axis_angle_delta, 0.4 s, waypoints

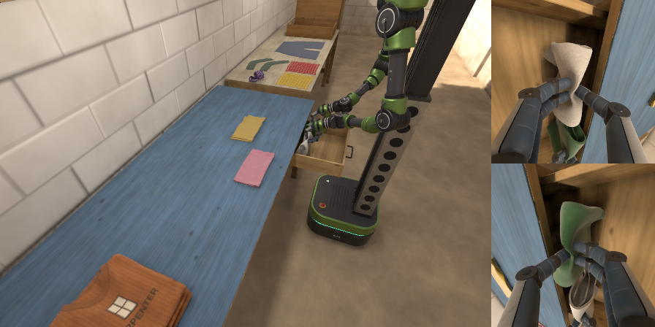R 341 -83 798, 46 0 -89, -89 0 -46, 2, tips 0 -12 144, 12 8 146, -12 7 145. L 340 107 798, 45 0 -89, 89 0 45, 3, tips 0 10 143, 12 -10 146, -12 -10 145. Base. Camera 211 1416 1725, 29 -69 -67, -93 -38 -2

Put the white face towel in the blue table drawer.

right position: -7.6 0.0 -3.8; rotation: -0.72 0.14 0.68 0.1; gripper: 0.0; thumb: 0.0 1.4 -0.6; index: 0.0 -0.9 -0.4; middle: 0.0 -1.0 -0.4
left position: -7.6 0.1 -3.7; rotation: 0.53 0.17 -0.83 0.1; gripper: 0.0; thumb: 0.0 -1.0 -0.5; index: 0.0 1.0 -0.4; middle: 0.0 0.9 -0.4
